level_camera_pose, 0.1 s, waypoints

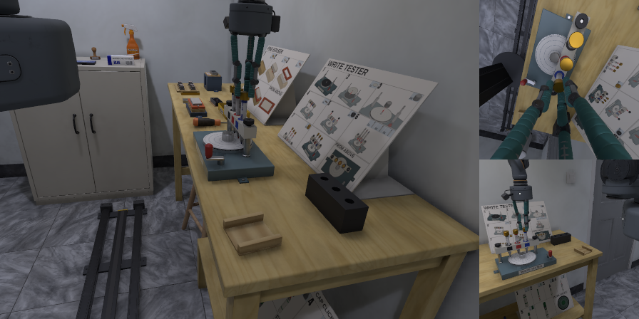R 24 155 761, -1 100 -1, 19 1 98, 25. Base. Camera 348, 2 42 91, 100 -6 0
R506539440499600499519501598025 B500500500

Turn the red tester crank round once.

R506539440500600500519500598022
